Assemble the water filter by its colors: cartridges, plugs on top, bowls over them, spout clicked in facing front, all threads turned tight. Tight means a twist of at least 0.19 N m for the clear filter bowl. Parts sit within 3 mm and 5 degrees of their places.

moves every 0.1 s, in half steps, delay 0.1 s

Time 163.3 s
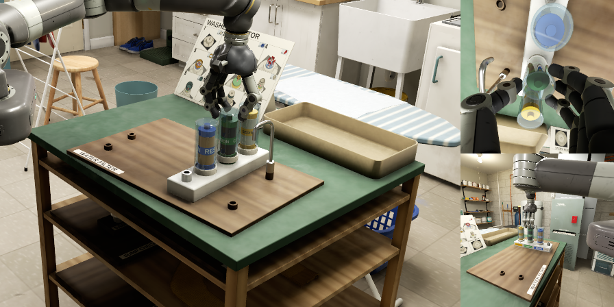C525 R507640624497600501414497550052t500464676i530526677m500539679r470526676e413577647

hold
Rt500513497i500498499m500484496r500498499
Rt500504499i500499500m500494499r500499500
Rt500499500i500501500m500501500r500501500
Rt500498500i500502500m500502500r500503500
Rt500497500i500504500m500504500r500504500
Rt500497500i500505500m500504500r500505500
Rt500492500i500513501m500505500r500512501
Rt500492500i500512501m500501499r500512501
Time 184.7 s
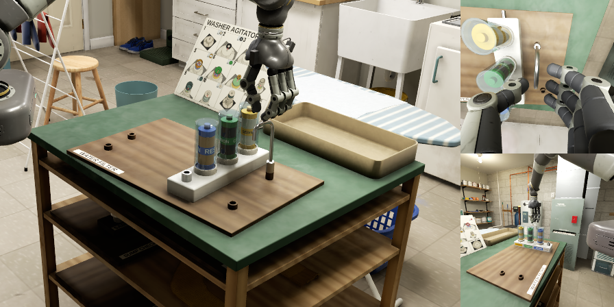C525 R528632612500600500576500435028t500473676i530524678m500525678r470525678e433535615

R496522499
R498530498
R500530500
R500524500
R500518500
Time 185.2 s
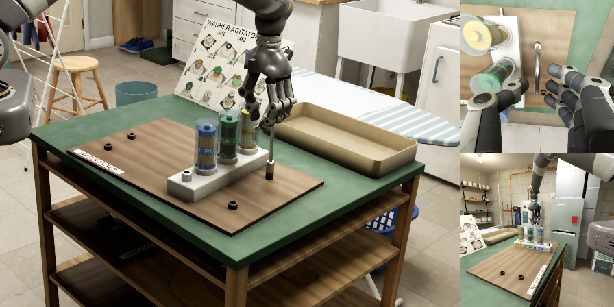C525 R528638611500600500576500435028t500473676i530524678m500525678r470525678e434537616

R500510500
R500504498
hold
hold
hold
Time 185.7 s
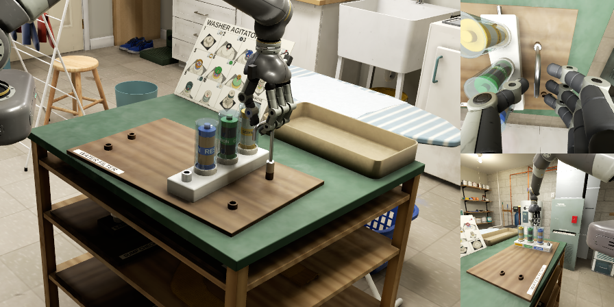C525 R528641611500600500576500435028t500473676i530524678m500525678r470525678e434538616

Rt500505500i500495500m500495500r500495500
R500500500m500494500r500494500
Rt500505500i500495500
Rt500505500i500494500m500494500r500494500
Rt500505500i500495500m500494500r500494500
Rt500505500i500494500m500494500r500494500
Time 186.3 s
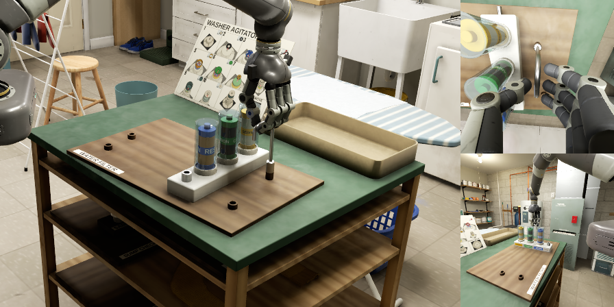C525 R528641611500600500576500435017t500479676i530519678m500519678r470519678e434538616

Rt500505500i500494500m500494500r500494500
Rt500505500i500494500m500494500r500494500
Rt500501500i500494500m500499500r500494500
Rt500504499i500497499m500497499r500498499
Rt500512495i500495497m500494497r500495497
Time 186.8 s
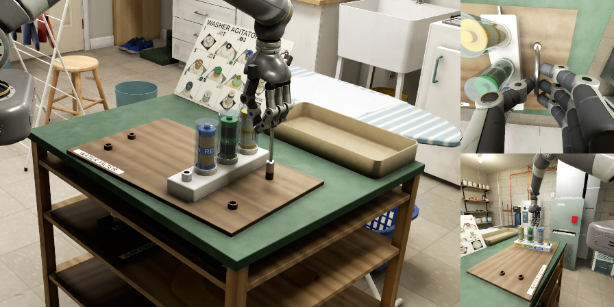C525 R528641611500600500576499435007t500482677i530511679m500513679r470511679e434538616

Rt500520490i500491495m500490495r500492495
R500500500t500521489i500490495m500489495r500490495
R500494500t500521490i500489495m500489495r500490496
R500486500t500520491
R500474500
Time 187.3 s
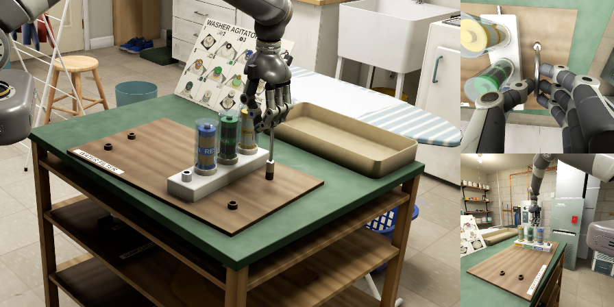C525 R528641611500600500576499435004t500485675i530511678m500512678r470510678e434538616

R500464500i500489496e494490499
R500454500
R500452502
R500460500m500487495
R500474498
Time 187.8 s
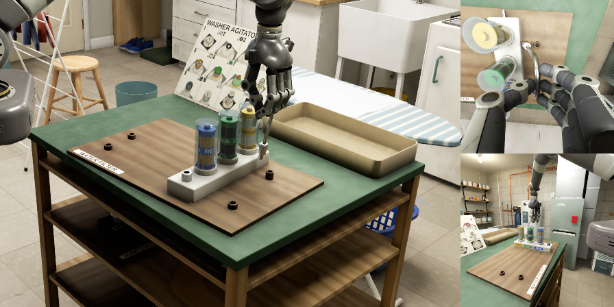C525 R528631612501600500576499435004t500486675i530511678m500513679r470510678e432534615

R500488498
R500496500
hold
hold
R500488500
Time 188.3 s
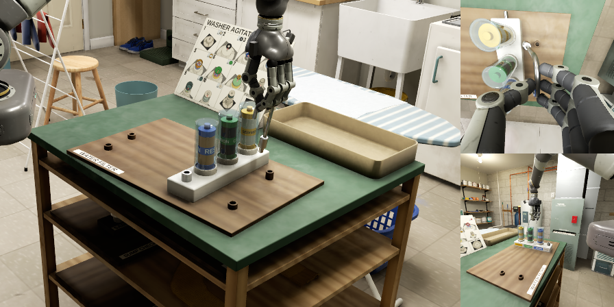C525 R528627611500600500576499435004t500486675i530511678m500513679r470510678e432533615

R498474500
R494452497500504500500
R485434496498512500500
R469418494498524498500
R453414492496536497500e441460510
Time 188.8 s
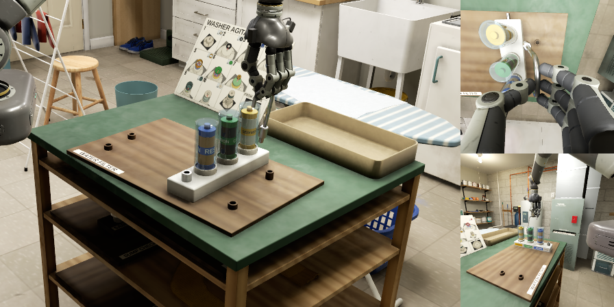C525 R525615611501600499572499430004t500486675i530511678m500513679r470510678e426526613

R436422488494546497500t500518492i500489495m500486494e430464519
R426436488492556499500
R419448484490562501500
R415460483488566502500
R413468483488568502500
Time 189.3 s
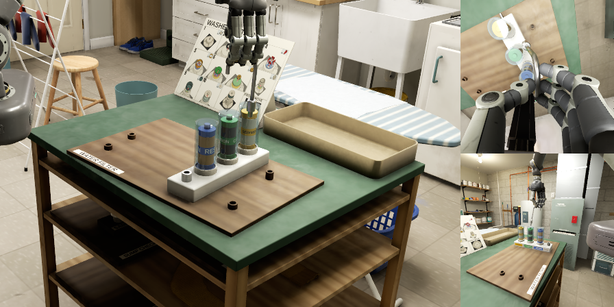C525 R506597607501600492530492405004t500486675i530511678m500513679r470510678e405518619

R411474483488568504500
R411478481489568506500e446512533
R413484481489568508500
R417498483489566508500
R425516484491560509500
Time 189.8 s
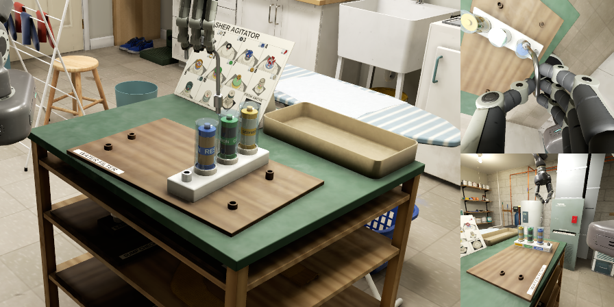C525 R485591603493599485473484405004t500486675i530511678m500513679r470510678e392519625

R442540485493548509500
R458562489495534507500
R477582495497518504500
R490592499
R498584498500502500500
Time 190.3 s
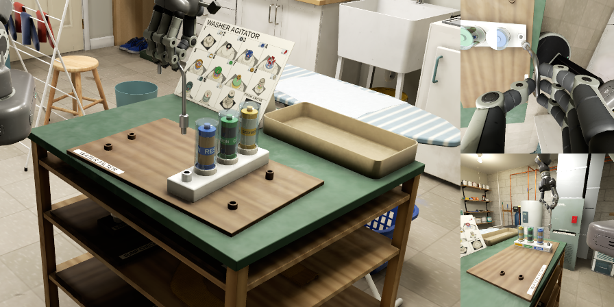C525 R470606600481597485440477423004t500486675i530511678m500513679r470510678e388531636

R500566498
R500544498m500485493
R500526498
R500512500
hold
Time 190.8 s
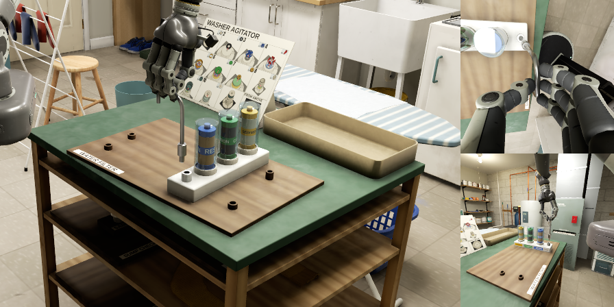C525 R470620599481597485440477424004t500486675i530511678m500513679r470510678e390536640

hold
hold
R506502499
R512506500498502502500
R518510502496504503500
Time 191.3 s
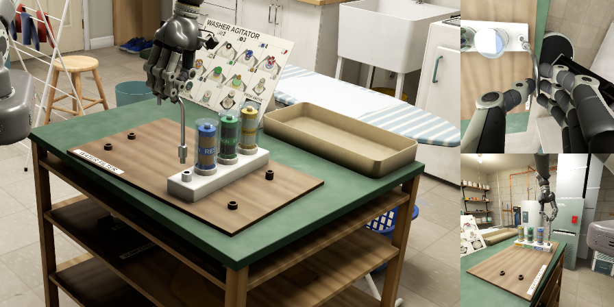C525 R471621600481597485439476424004t500486675i530511678m500513679r470510678e392537640

R520514501498504502500
R514514500
R508510499500502500500
hold
hold
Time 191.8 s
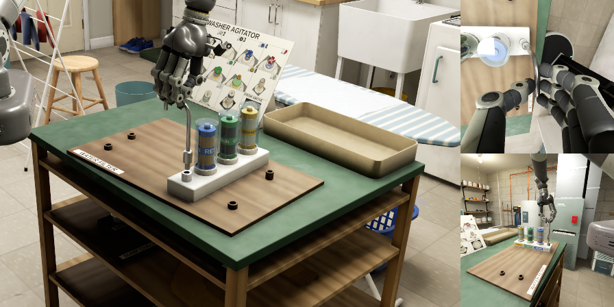C525 R474624600479597485438475426004t500486675i530511678m500513679r470510678e396540640

hold
hold
R498506498
R498510500
R498512500
R500512500
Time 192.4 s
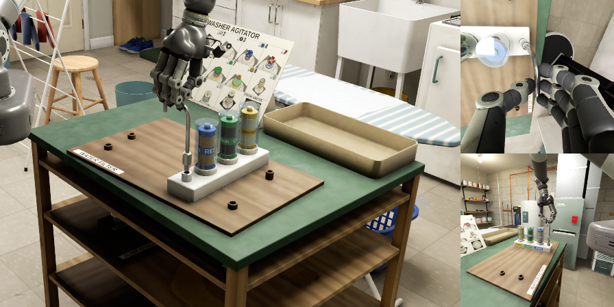C525 R474625600479597484438475426004t500486675i530511678m500513679r470510678e396541641

R500508500
R500504500
hold
hold
hold
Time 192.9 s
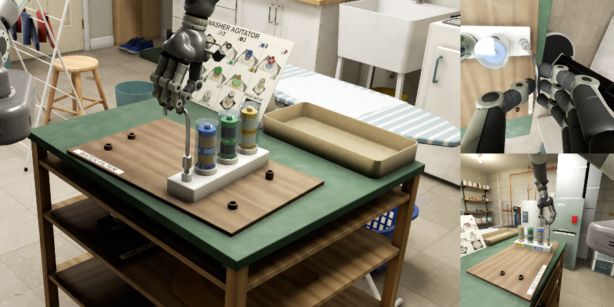C525 R474627600479597485438475426004t500486675i530511678m500513679r470510678e396542641

R502506498t500525487i500485493m500479490r500486494
R502512498500500502500t500529484i500483492m500477489r500484493
R502514498
R500514500t500529484i500483492
R498514500
R498514498
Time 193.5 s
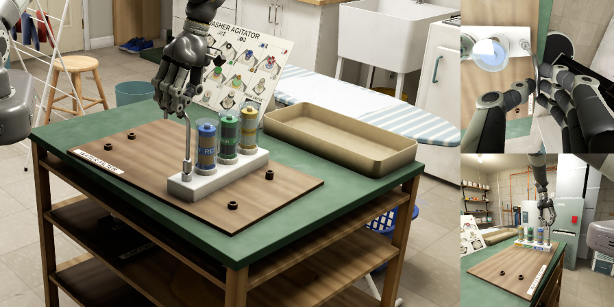C525 R474631600478596485438474426003t500486675i530510678m500513679r470510678e398544642

R500516498
R500520498
R502524498t500530483m500480491r500483492
R499526496
hold
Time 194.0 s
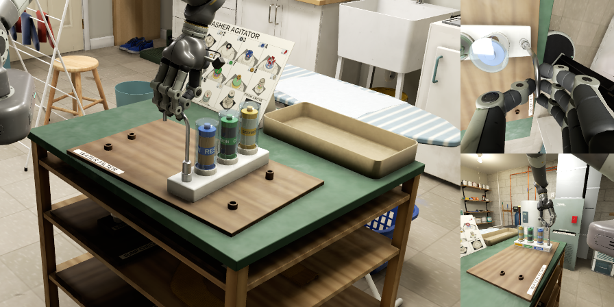C525 R474631600479596485438474426003t500487674i530511677m500513678r470510677e398544642

hold
hold
R501516496
R502506498
R502500498
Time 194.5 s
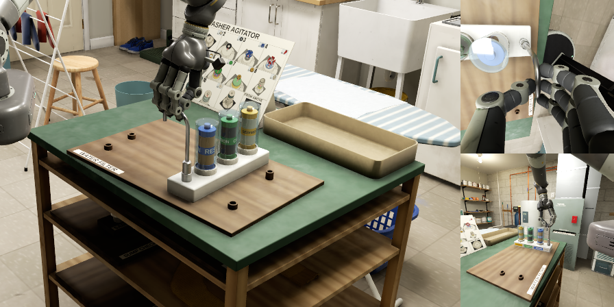C525 R474632600478596485438474426002t500487674i530511677m500513678r470510677e398544642

R504494497
R504492497
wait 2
Rt500516493i500491497m500490496r500491497
Rt500501500i500499500m500499500r500499500
Rt500499500i500501500m500501500r500501500
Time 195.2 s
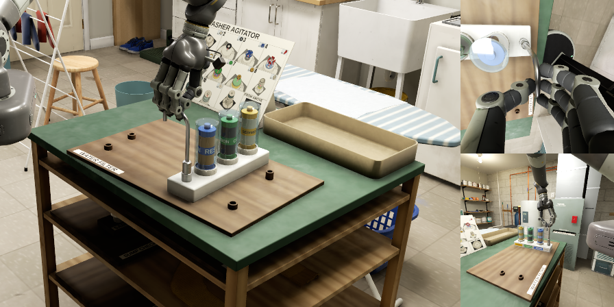C525 R474631600478596485438474426004t500486675i530511678m500513679r470510677e398544642

Rt500498499i500503499m500503499r500503499
Rt500497499i500504499m500504499r500504499
Rt500492500i500509500m500509499r500510500
Rt500489501i500509501r500510501
Rt500493501i500507501
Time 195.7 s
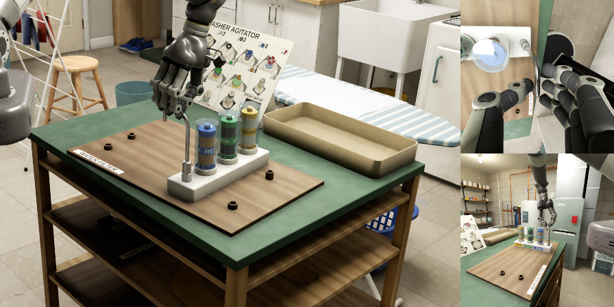C525 R474630600478596485438474426017t500480675i530518678m500520678r470517677e398543642

hold
Ri500502500
R500494500r500501500
R500484500
R496472499502500498500t500492500i500508500m500508500r500509500
R489458495503500496500t500487500i500512500m500512500r500513500
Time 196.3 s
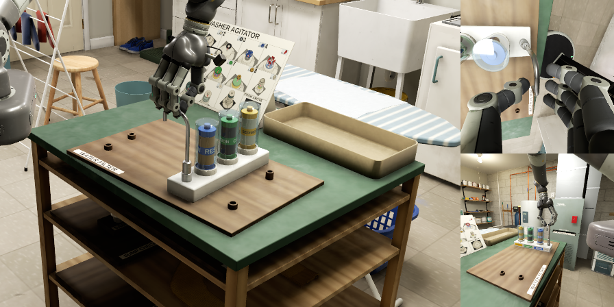C525 R474628600479596485438474426026t500475676i530523678m500524678r470523678e397541641

R481442490507500491500i500511500r500511500e460464489
R472432488510500487500t500493500
R468430488512500484500
R468432486510500485500
R472440488510500485500
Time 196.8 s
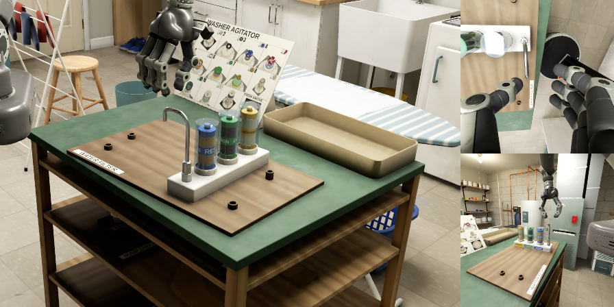C525 R468611597490599493436489424049t500463676i530535678m500536678r470535678e381529636

R476450489509500489500
R483464492505500493500
R489478495503500496500
R496488499
hold
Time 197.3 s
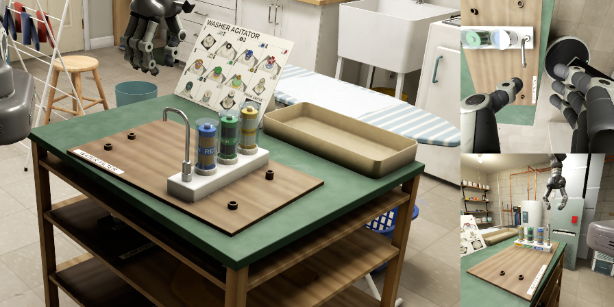C525 R463601595500600500435499424050t500463676i530535678m500536678r470535678e372525633

R500500500500500500500
hold
hold
hold
hold
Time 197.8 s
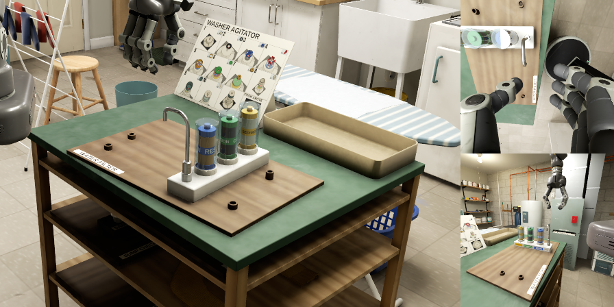C525 R463600595500600500435499424050t500463676i530535678m500536678r470535678e372525633

hold
hold
hold
hold
hold
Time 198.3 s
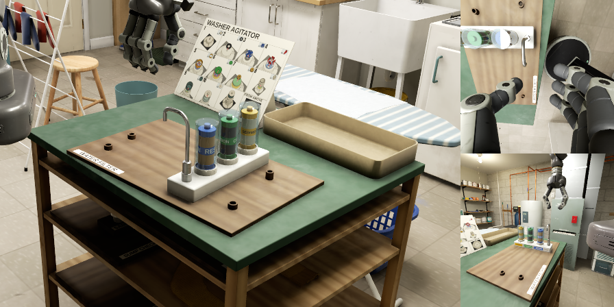C525 R463600595500600499435499424050t500463676i530535678m500536678r470535678e372525633

done
